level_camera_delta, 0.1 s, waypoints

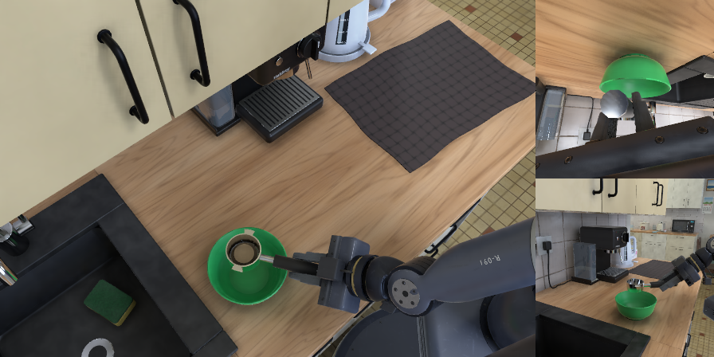R 43 752 274, -70 62 35, -24 26 -93, 23. Camera 865, -1 86 52, 100 2 0

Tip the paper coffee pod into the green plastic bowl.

R500498502505499499478
